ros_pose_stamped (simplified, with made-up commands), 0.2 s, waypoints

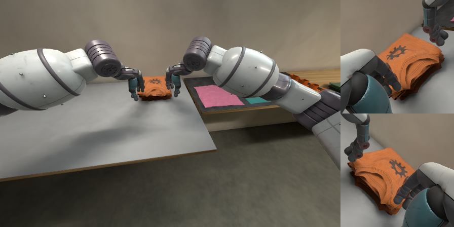R 803 -103 908, 10 3 -99, 95 30 11, 53, tips 21 21 153, 30 95 155, 6 95 155. L 800 81 905, 10 -4 -99, -95 29 -11, 53, tips 21 -21 153, 30 -95 155, 6 -95 154. Base. Head -8 42. Camera 263 -12 1227, 74 -11 -67, -14 -99 0
right_pose: {position: {x: 0.8027, y: -0.1032, z: 0.9082}, orientation: {x: 0.588, y: 0.807, z: 0.045, w: 0.032}}
right_gripper: {position: 0.0535}
right_thumb: {thumb_x: 0.0213, thumb_y: 0.0212, thumb_z: 0.1533}
right_index: {index_x: 0.0297, index_y: 0.0949, index_z: 0.1546}
right_middle: {middle_x: 0.0055, middle_y: 0.0952, middle_z: 0.1546}
left_pose: {position: {x: 0.8001, y: 0.0815, z: 0.9050}, orientation: {x: -0.592, y: 0.804, z: -0.044, w: 0.030}}
left_gripper: {position: 0.0532}
left_thumb: {thumb_x: 0.0207, thumb_y: -0.0214, thumb_z: 0.1532}
left_index: {index_x: 0.0299, index_y: -0.0949, index_z: 0.1548}
left_middle: {middle_x: 0.0058, middle_y: -0.0951, middle_z: 0.1544}
base: {forward: 0.0000, left: 0.0000, turn_left: 0.000}
head: {pan: -0.142, tilt: 0.733}

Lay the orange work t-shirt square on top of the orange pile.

right_pose: {position: {x: 0.7999, y: -0.1143, z: 0.9340}, orientation: {x: 0.587, y: 0.809, z: 0.032, w: 0.023}}
right_thumb: {thumb_x: 0.0212, thumb_y: 0.0206, thumb_z: 0.1533}
right_middle: {middle_x: 0.0056, middle_y: 0.0950, middle_z: 0.1546}
left_pose: {position: {x: 0.7978, y: 0.0922, z: 0.9313}, orientation: {x: -0.593, y: 0.804, z: -0.033, w: 0.023}}
left_gripper: {position: 0.0529}
left_thumb: {thumb_x: 0.0209, thumb_y: -0.0211, thumb_z: 0.1532}
left_index: {index_x: 0.0299, index_y: -0.0950, index_z: 0.1547}
left_middle: {middle_x: 0.0058, middle_y: -0.0950, middle_z: 0.1543}
base: {forward: -0.0001, left: 0.0002, turn_left: 0.000}
head: {pan: -0.143, tilt: 0.733}
